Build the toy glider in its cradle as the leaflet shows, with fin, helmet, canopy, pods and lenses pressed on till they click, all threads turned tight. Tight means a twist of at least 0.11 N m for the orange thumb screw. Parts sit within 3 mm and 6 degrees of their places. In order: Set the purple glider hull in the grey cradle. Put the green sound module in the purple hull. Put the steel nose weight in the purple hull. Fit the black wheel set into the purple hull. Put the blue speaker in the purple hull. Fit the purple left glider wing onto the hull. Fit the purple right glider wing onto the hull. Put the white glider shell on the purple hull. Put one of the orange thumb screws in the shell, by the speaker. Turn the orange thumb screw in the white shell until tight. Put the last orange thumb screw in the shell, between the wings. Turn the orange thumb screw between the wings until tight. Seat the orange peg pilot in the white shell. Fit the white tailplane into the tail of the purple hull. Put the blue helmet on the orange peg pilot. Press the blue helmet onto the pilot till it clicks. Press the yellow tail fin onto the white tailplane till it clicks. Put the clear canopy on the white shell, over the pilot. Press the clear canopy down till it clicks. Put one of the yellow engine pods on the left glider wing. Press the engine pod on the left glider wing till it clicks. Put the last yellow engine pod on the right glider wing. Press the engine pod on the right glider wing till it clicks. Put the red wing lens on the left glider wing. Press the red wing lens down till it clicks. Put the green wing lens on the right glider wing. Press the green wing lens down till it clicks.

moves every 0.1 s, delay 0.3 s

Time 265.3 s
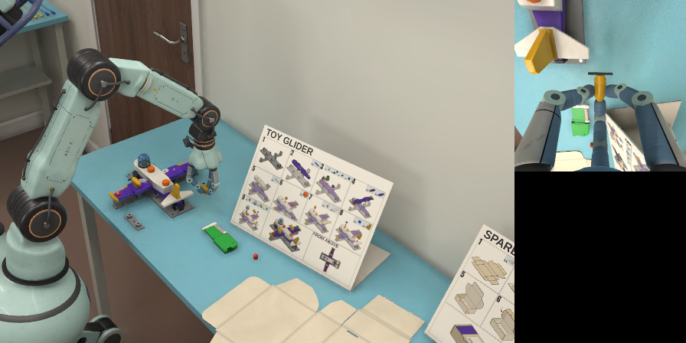C535 R470804666501600500599499516013t500484646i513508646m488506646e410693627

R468497540500501501500
R472498535
R479502525
R487505515
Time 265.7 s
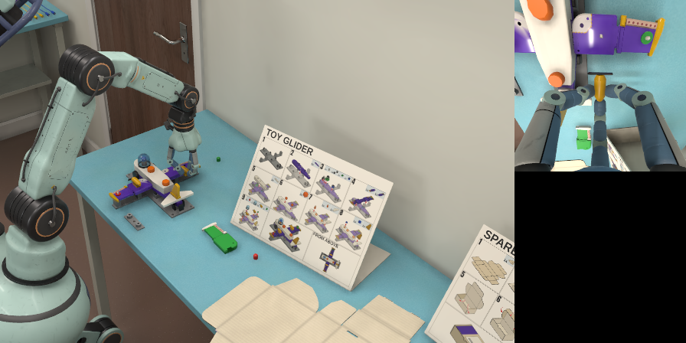C535 R454802685501600500599499515013t500484646i513507646m489506646e404693632

R495504507
R499501502
R500500500501500500500
hold
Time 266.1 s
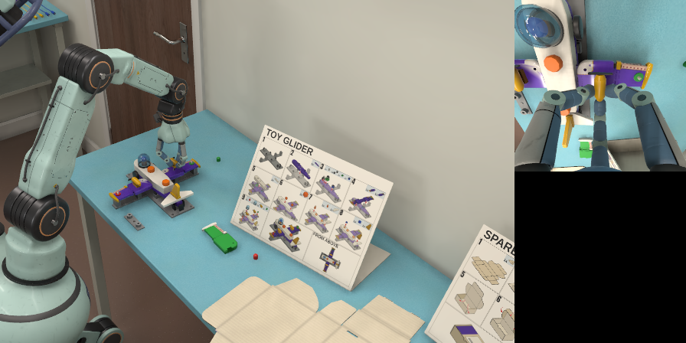C535 R444803697500600499599500515013t500484646i513507646m489506646e403694637

hold
R501503500501500501500
R501507500502500502500
R501508500
